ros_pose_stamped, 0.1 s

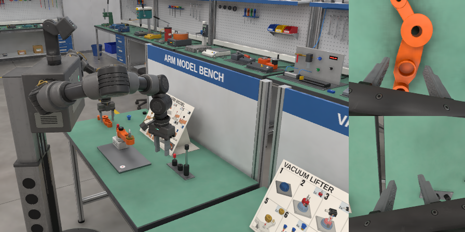R 529 -299 249, 0 0 -100, -70 71 0, 44. L 176 636 31, 0 0 -100, 93 37 0, 68. Base. Camera 501 -1604 907, 6 93 -36, 100 -6 0
right_pose: {position: {x: 0.5292, y: -0.2990, z: 0.2488}, orientation: {x: -0.381, y: 0.925, z: -0.002, w: 0.001}}
right_gripper: {position: 0.0438}
left_pose: {position: {x: 0.1761, y: 0.6364, z: 0.0305}, orientation: {x: -0.562, y: -0.827, z: 0.000, w: 0.001}}
left_gripper: {position: 0.0679}
base: {forward: 0.0000, left: 0.0000, turn_left: 0.000}

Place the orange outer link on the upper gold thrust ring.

right_pose: {position: {x: 0.5295, y: -0.2991, z: 0.2487}, orientation: {x: -0.381, y: 0.925, z: -0.002, w: 0.000}}
left_pose: {position: {x: 0.1761, y: 0.6356, z: 0.0143}, orientation: {x: -0.564, y: -0.826, z: 0.000, w: 0.000}}
